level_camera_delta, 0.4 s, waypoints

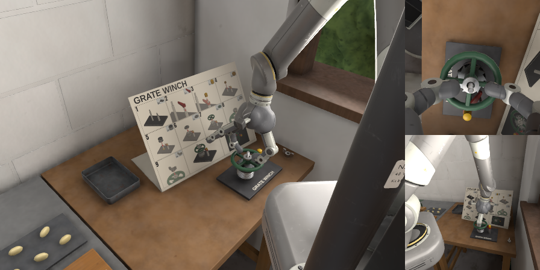R 148 624 733, -12 98 -15, -77 1 64, 34, tips 0 -29 157, 30 123 159, 0 28 160, -30 123 158. Base. Camera 726, 1 60 80, 100 -2 0

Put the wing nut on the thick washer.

R517482514504494501506t500497500i500502499m500502500r500501499 B500500500
